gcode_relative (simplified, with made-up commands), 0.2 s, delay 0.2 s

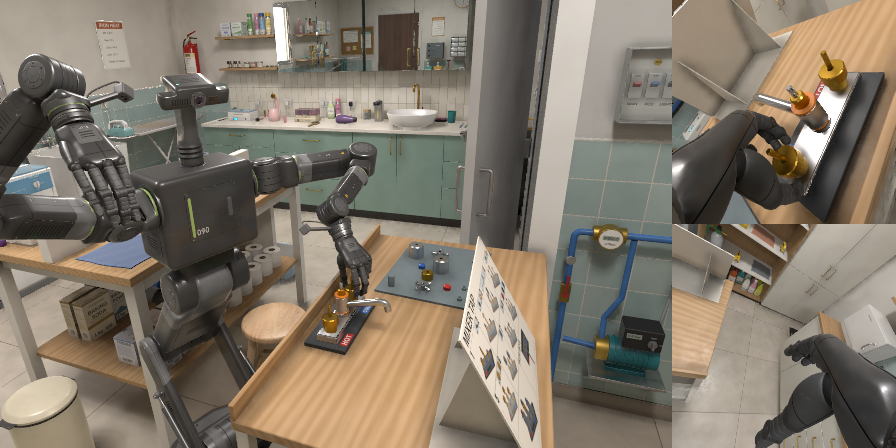R 367 -342 465, 0 0 -100, 100 0 0, 96, tips 15 -12 123, 21 106 124, 4 106 125, -13 107 122, -28 104 102. L 368 215 70, 4 -1 -100, -97 25 -4, 50, tips 15 -14 125, 24 -79 126, 6 -79 125, -10 -40 66, -21 -39 59. Base. Camera 1116 -592 703, -65 66 -37, 72 69 -4

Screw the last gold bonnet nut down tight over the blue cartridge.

T1 G91 G1 X0.6 Y-0.6 Z-0.3
T2 G91 G1 X0.6 Y-1.1 Z-0.3 A0.0 B0.0 C20.9 S49.7
